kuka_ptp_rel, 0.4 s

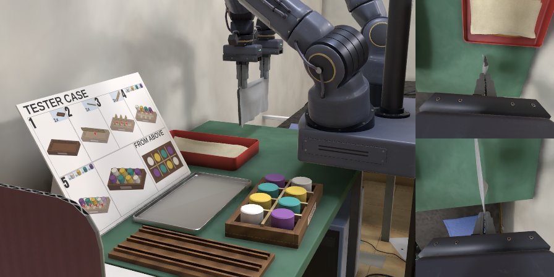R joints -22 29 -35 106 -5 47 82, 439 -265 187, 0 1 -100, 100 5 0, 2. L joints -14 56 38 88 -50 69 -16, 429 -77 188, 0 0 -100, 100 6 0, 2. Torso joints 574. Base. Camera -260 1304 472, 49 -83 -28, -86 -50 -2

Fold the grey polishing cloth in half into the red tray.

R: PTP_REL {A1 -0.98, A2 1.35, A3 2.25, A4 -1.40, A5 -0.19, A6 0.17, A7 -2.12}
R: GRIP(5.1)
L: PTP_REL {A1 1.49, A2 -3.36, A3 -0.98, A4 4.53, A5 0.62, A6 -2.49, A7 5.33}
L: GRIP(4.7)
